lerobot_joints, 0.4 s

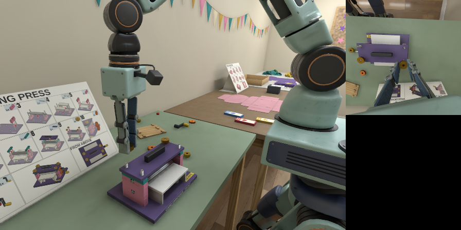R joints -16 32 35 104 -23 51 -136, 379 332 977, 0 1 -100, -30 95 0, 25. Torso joints 385. Base. Camera 43 638 1203, 53 -79 -33, -83 -56 3
{"j1.pos": -16.1, "j2.pos": 31.7, "j3.pos": 35.4, "j4.pos": 104.4, "j5.pos": -23.0, "j6.pos": 50.8, "j7.pos": -135.5, "grip.pos": 18, "t1.pos": 385.2, "forward.pos": 0.0, "left.pos": 0.0, "turn_left.pos": 0.0}

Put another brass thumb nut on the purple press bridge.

{"j1.pos": -17.2, "j2.pos": 34.0, "j3.pos": 33.8, "j4.pos": 103.6, "j5.pos": -24.1, "j6.pos": 49.4, "j7.pos": -135.2, "grip.pos": 0, "t1.pos": 385.4, "forward.pos": 0.0, "left.pos": 0.1, "turn_left.pos": 0.0}
